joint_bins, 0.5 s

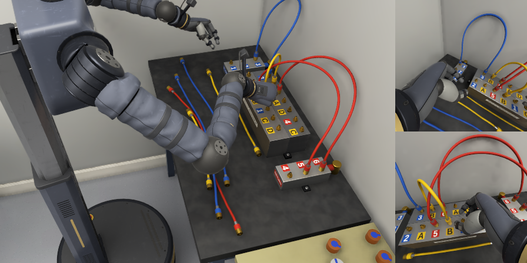R joints 44 30 -65 92 7 -56 117, 641 -75 1021, 36 55 -75, 83 -56 -1, 10, tips 15 29 124, 16 65 125, 6 43 74, -10 40 66, -21 39 60. L joints 38 55 -57 116 19 -57 117, 570 187 1087, 37 -58 -73, -81 -58 6, 10, tips 15 -29 124, 15 -65 125, 7 -43 74, -10 -40 66, -21 -39 59. Torso joints 881. Base. Camera 8 -914 1888, 28 63 -72, 91 -41 0

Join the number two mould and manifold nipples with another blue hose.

137 146 123 158 149 91 103 26 128 128 128 128 128 128 128 128 128 128 128 128 128 128 128 149 139 104 138 140 101 72 27 128 128 128 128 128 128 128 128 128 128 128 128 128 128 128 127 128 128 128
